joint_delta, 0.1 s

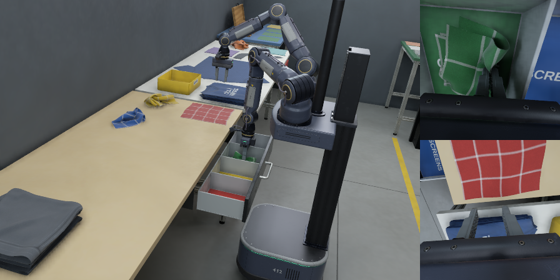R joints 10 39 13 86 -33 60 -73, 530 -246 982, 0 0 -100, 100 1 0, 41. L joints -47 95 -18 104 32 0 14, 292 12 654, 0 10 -99, 1 -99 -10, 3. Torso joints 580. Base. Camera -50 1929 1633, 25 -87 -42, -95 -31 8

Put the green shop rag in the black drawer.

L514496507498494495494497 B500500500
